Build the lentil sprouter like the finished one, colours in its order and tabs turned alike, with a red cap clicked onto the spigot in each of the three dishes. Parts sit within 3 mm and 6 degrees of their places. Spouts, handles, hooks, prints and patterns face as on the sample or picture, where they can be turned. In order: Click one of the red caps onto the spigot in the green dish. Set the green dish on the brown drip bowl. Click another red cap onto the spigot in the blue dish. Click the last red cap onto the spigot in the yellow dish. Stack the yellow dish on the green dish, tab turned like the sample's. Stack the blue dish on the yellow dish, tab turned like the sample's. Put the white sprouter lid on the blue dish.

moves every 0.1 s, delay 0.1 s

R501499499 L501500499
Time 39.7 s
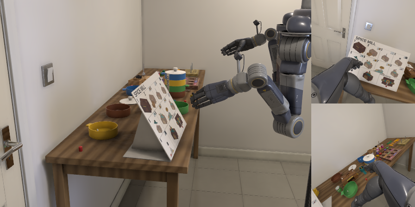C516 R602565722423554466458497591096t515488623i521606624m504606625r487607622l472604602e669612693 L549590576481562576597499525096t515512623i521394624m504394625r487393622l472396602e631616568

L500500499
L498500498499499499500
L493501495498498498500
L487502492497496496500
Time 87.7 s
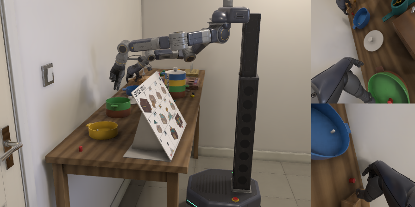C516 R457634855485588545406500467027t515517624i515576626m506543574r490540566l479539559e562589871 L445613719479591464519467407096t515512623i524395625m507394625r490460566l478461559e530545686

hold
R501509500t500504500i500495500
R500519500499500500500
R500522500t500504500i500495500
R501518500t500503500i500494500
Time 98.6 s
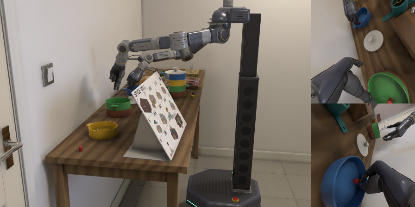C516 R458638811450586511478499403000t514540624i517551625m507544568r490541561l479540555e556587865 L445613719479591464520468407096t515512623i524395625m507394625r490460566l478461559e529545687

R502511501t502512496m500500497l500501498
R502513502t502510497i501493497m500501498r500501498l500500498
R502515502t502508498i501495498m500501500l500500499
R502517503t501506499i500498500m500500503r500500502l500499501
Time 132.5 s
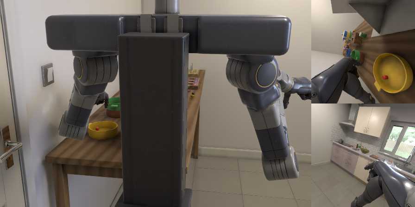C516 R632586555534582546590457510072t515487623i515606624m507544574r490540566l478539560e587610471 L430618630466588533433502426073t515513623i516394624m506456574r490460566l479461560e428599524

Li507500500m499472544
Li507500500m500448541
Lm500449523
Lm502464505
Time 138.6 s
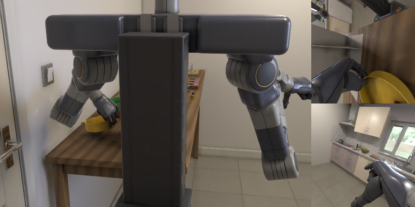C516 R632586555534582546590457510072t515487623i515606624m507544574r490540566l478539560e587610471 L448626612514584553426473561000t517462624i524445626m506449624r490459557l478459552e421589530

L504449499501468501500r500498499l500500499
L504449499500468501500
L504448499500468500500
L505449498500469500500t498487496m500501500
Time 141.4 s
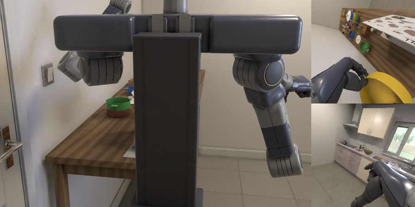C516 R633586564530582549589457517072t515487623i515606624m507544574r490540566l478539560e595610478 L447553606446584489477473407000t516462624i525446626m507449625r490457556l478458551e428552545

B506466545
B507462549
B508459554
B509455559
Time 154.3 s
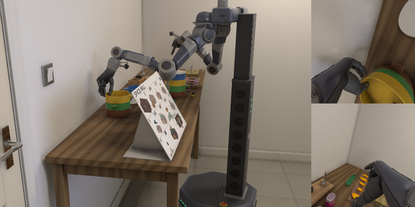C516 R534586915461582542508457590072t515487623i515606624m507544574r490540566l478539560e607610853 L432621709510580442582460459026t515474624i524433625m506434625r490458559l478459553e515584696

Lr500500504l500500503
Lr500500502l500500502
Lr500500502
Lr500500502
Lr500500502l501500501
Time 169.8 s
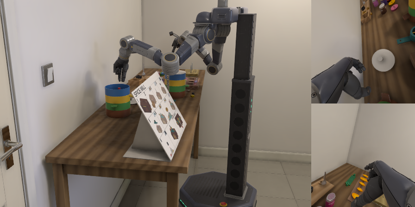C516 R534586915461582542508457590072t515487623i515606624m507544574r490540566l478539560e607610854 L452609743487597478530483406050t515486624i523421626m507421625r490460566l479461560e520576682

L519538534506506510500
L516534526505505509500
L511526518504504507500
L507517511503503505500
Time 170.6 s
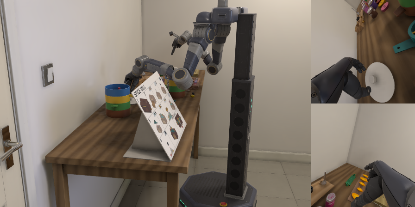C516 R534586915461582542508457590072t515487623i515606624m507544574r490540566l478539560e607610854 L461630762466594493521500402050t515486624i523421626m507421625r490460566l479461560e535595688

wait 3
L500500499
hold
hold
L501499499
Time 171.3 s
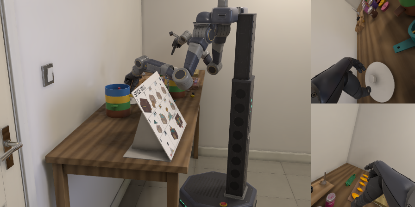C516 R534586915461582542508457590072t515487623i515606624m507544574r490540566l478539560e607610854 L461630762467594493521500402050t515486624i523421626m507421625r490460566l479461560e536595688

hold
L501501499t500496500i500504500m500504500
L501509499t500495500i500505500m500505500
L501518499t500495500i500505500m500505500
L501520499t500496500i500505500m500505500
L501516499t500496500i500506500m500505500
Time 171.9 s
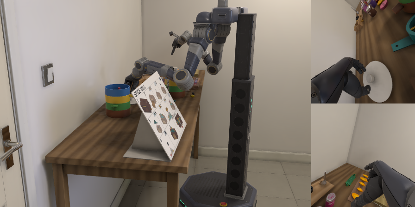C516 R534586915461582542508457590072t515487623i515606624m507544574r490540566l478539560e607610854 L461635762467594493521500402041t515482624i523426626m507425625r490460566l479461560e537597688

L501509499i500505500m500505500
Lt500497500i500506500m500505500
Lt500497500i500506500m500505500
L501499500t500496500i500506500m500505500
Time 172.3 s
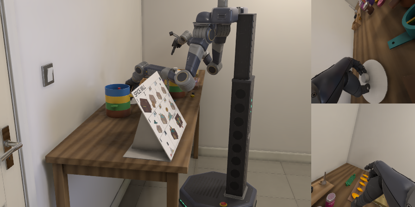C516 R534586915461582542508457590072t515487623i515606624m507544574r490540566l478539560e607610854 L461639762467594493521500402031t515478624i523432626m507432625r490460566l479461560e539598689

Lt500496500i500506500m500505500
Lt500501500i500501500m500505500
Lm500505500
Lt500498500i500503499m500501500
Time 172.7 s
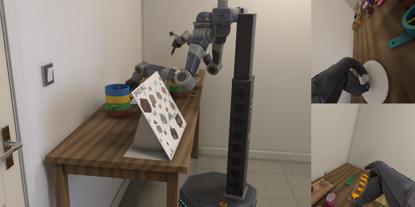C516 R534586915461582542508457590072t515487623i515606624m507544574r490540566l478539560e607610854 L461639762467594493521500402025t515476624i524437626m507437625r490460566l479461560e539598689

Lt500490499i499506499m500501499r500500499l500500499
Lt501486497i499507498m500502498r500500497l501500497
Lt501486497i499507498m499504498
Li499508498m499505498r500500497l501499497
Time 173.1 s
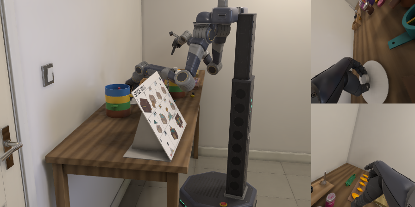C516 R534586915461582542508457590072t515487623i515606624m507544574r490540566l478539560e607610854 L461639762467594493521500402023t515476625i524438626m507438625r490460564l479461559e539598689

L501497500t501487497i499509497r500500497l501500497
L501485500m500505498l500500498e493493495
L501471499r500500497l500500498
L500457497500499500500t502486497m500505498l500500498
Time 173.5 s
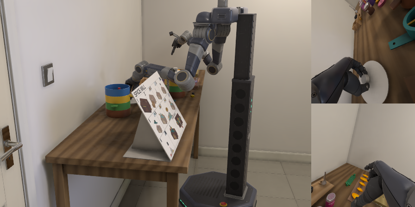C516 R534586915461582542508457590072t515487623i515606624m507544574r490540566l478539560e607610854 L460637762466594493521500402022t515475624i524438626m506439625r491460561l479461555e538597688

L499447495500497500500t502484496i498509497m500506497r500499497l500499498
L496443490500493500500t503482495i498510497m500507497l500499498
L493445483500490500500e482476489
L490449474500488500500r499499499l500499499e486474487
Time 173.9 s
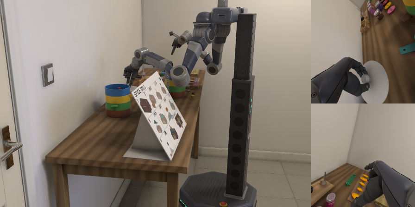C516 R534586915461582542508457590072t515487623i515606624m507544574r490540566l478539560e607610854 L459615759467594491526500403021t515475624i524438626m506439625r491459558l479460553e531590685

L487455467500486500500l500499499e490476487
L483462460500483500500
L480469455500481500500i498511496r500499499l500499499
L479479452500479500500
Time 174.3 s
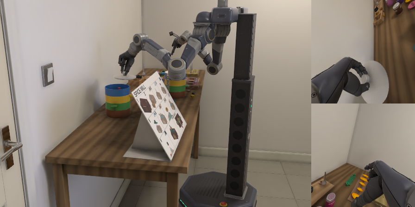C516 R534586915461582542508457590072t515487623i515606624m507544574r490540566l478539560e607610853 L453595745470594484546500411021t515474624i524438626m507439625r490459557l478459551e527580679

L479488451500478500500e502489491
L481496455500478500500e502492493
L484503463499480500500e502498497
L489506474499484501500e501501500
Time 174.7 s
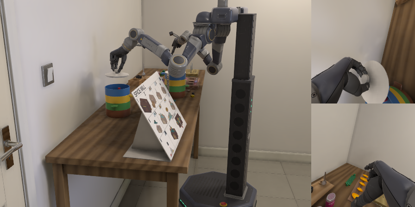C516 R534586915461582542508457590072t515487623i515606624m507544574r490540566l478539560e607610853 L444589724477594476573500431021t515474624i524438626m507439625r490458556l478458551e528575675

L494505485499489501500
L498502494500494500500
hold
hold
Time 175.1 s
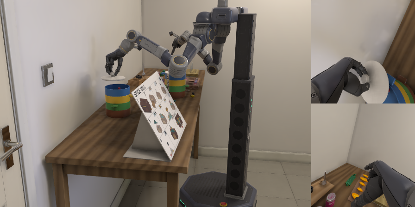C516 R534586915461582542508457590072t515487623i515606624m507544574r490540566l478539560e607610854 L440592715482594472584500446021t515474624i524438626m507439625r490458556l478458551e528576675

hold
hold
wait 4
L508499488
L513498475501500499500
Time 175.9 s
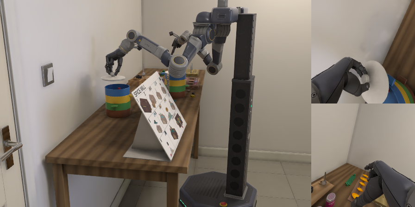C516 R534586915461582542508457590072t515487623i515606624m507544574r490540566l478539560e607610854 L440592715482594472584500445021t515474624i524438626m507439625r490458556l478458551e528576675

L515498472502500499500
L513500475502500500500
L510504482
L507507489501500499500
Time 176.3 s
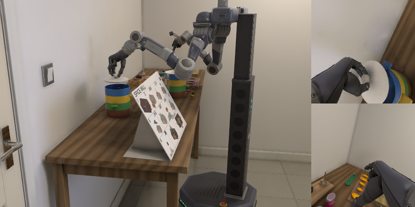C516 R534586915461582542508457590072t515487623i515606624m507544574r490540566l478539560e607610853 L446592703482595474584501446021t515474624i524438626m507439625r490458556l478458551e536578671

L504508495
L502508498
L502507500
L502506500e503502500
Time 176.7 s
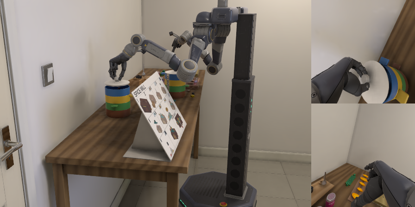C516 R534586915461582542508457590072t515487623i515606624m507544574r490540566l478539560e607610854 L447596701483595475584500445021t515474624i524438626m507439625r490458556l478458551e539581671

L501506500e502501500
L501506500e502503501
L501507500e502504502
L501506500e502503501
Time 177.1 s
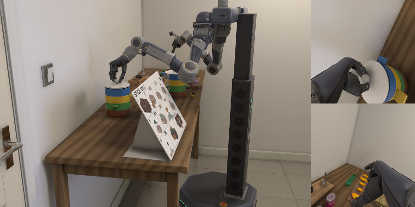C516 R534586915461582542508457590072t515487623i515606624m507544574r490540566l478539560e607610853 L447599701483595475584500445021t515474624i524438626m507439625r490458556l478458551e541582672

L502503501i498512496m499506498r500499500
hold
hold
L501499500
hold
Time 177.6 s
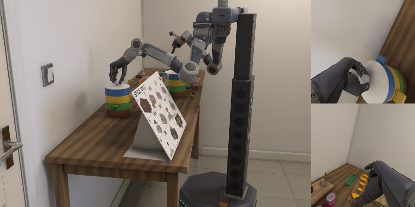C516 R534586915461582542508457590072t515487623i515606624m507544574r490540566l478539560e607610854 L447601701483595475584500446021t515474624i524438626m506439625r490457556l478458551e541583672

hold
Lt501491498i499506498m500503499
Lt499500500i500501500m500501500
Lt500501500i500498500m500498500
Lt500502500i500497500m500497500
Lt500503500i500496500m500496500
Lt500507500i500490500m500490500r500501502l500501501
Lt500514500i499483500m500482500r500500504l501503503
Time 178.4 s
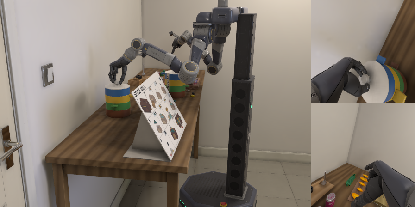C516 R534586915461582542508457590072t515487623i515606624m507544574r490540566l478539560e607610854 L447600701483595475584500446029t515478624i525434626m506435625r490457556l478458551e541583672

Li499483500m500483500r500501503l500501504
Lt500507500m500489500r500502506l500501503
Ll500499504
Lr500499503l501501504
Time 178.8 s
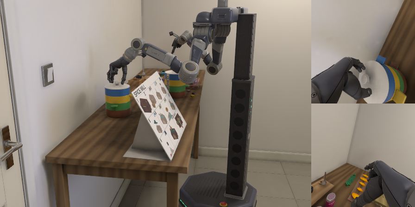C516 R534586915461582542508457590072t515487623i515606624m507544574r490540566l478539560e607610854 L447601701483595475584500446060t515491625i524416626m506417625r490459562l478460555e541583672

Lr500500502l501501504
Lr500500502
hold
L502491500
L502476500
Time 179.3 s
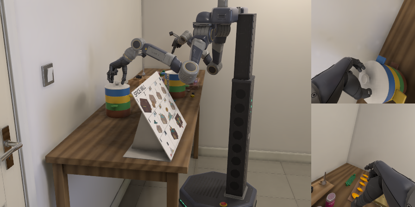C516 R534586915461582542508457590072t515487623i515606624m507544574r490540566l478539560e607610854 L447601701483595475584500446060t515491625i524416626m506416625r490459565l479461559e541583672

L506461502r500501501
L512450503e489474489
L518449504e492472488
L524455505
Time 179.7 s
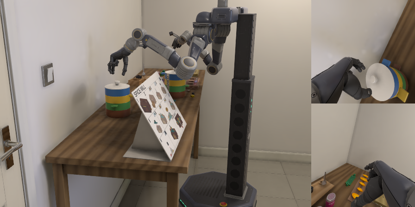C516 R534586915461582542508457590072t515487623i515606624m507544574r490540566l478539560e607610854 L449585702483595475584500445060t515491625i524416626m506416625r490460566l479461559e538575669

L523465505
L518476504
L512486503
L505494501
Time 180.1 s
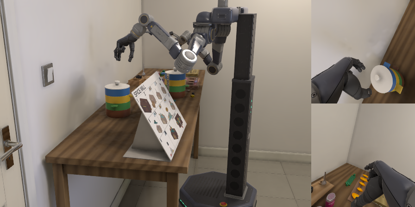C516 R534586915461582542508457590072t515487623i515606624m507544574r490540566l478539560e607610853 L458569704483595474584501445060t515491625i524416626m506416625r490460566l479461559e537568665

hold
L501499500
hold
hold
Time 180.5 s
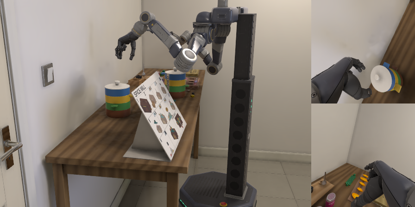C516 R534586915461582542508457590072t515487623i515606624m507544574r490540566l478539560e607610853 L459568704483595475584500445060t515491625i524416626m506416625r490460566l479461559e536567665

hold
hold
hold
hold
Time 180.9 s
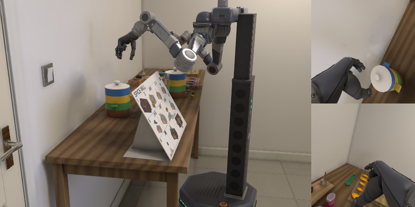C516 R534586915461582542508457590072t515487623i515606624m507544574r490540566l478539560e607610853 L459568704483595475584500445060t515491625i524416626m506416625r490460566l479461559e536567665

hold
hold
hold
hold
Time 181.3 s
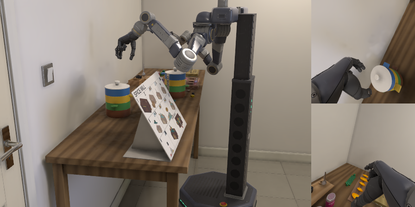C516 R534586915461582542508457590072t515487623i515606624m507544574r490540566l478539560e607610853 L459568704483595475584500445060t515491625i524416626m506416625r490460566l479461559e536567665

done
